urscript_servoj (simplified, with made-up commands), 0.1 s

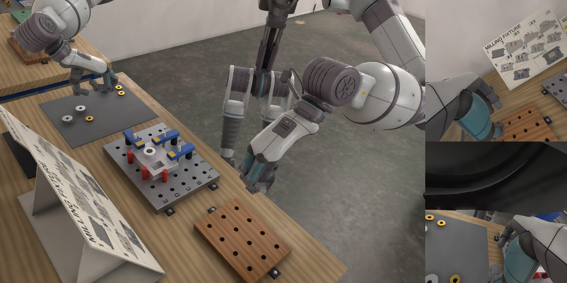R joints -32 63 38 107 108 -103 -105, 286 -571 134, -1 6 -100, -32 95 6, 24, tips 24 26 133, 25 87 135, 8 54 93. L joints 69 25 -61 103 53 -74 22, 666 -85 226, 0 0 -100, -71 71 0, 28, tips 22 -34 153, 34 -82 155, 9 -82 154. Torso joints 562. Camera 1188 -231 755, -76 4 -64, -4 99 12
right: servoj([-0.5612, 1.1029, 0.6696, 1.8630, 1.8897, -1.7893, -1.8246])
right: rq_move(203)
right: set_thumb([0.024, 0.026, 0.133])
right: set_index([0.025, 0.087, 0.135])
right: set_middle([0.008, 0.054, 0.093])
left: servoj([1.1997, 0.4435, -1.0714, 1.8034, 0.9217, -1.2992, 0.3767])
left: rq_move(196)
left: set_thumb([0.022, -0.034, 0.153])
left: set_index([0.034, -0.082, 0.155])
left: set_middle([0.009, -0.082, 0.154])
set_torso([0.562])

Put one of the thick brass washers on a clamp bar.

right: servoj([-0.6478, 1.0625, 0.7202, 1.7940, 1.8732, -1.7345, -1.8502])
right: rq_move(205)
right: set_thumb([0.024, 0.027, 0.133])
right: set_index([0.025, 0.086, 0.135])
left: servoj([1.1968, 0.4433, -1.0733, 1.8012, 0.9216, -1.2981, 0.3759])
set_torso([0.563])
